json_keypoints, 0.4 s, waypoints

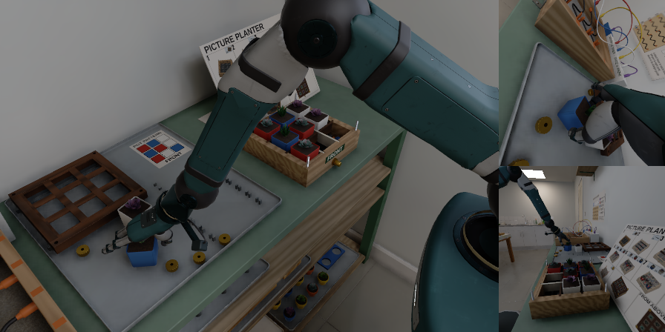R 650 89 57, 17 -30 -94, 82 57 -3, 84, tips 15 28 125, 26 143 97, 4 111 125. Base. Camera 220 476 730, 35 -68 -65, -89 -45 -1
{"arm": {"points": [629.6, 124.9, 169.5, 607.4, 59.1, 58.6, 693.3, 118.4, 55.3], "thumb": [15.2, 27.8, 124.8], "index": [26.4, 143.3, 96.9], "middle": [3.9, 111.1, 124.5]}, "base": [0.0, 0.0, 0.000]}

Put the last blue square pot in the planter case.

{"arm": {"points": [629.6, 125.0, 169.5, 612.1, 62.5, 58.4, 688.4, 115.0, 55.5], "thumb": [14.7, 37.4, 123.5], "index": [26.4, 143.4, 96.8], "middle": [3.9, 103.7, 125.4]}}
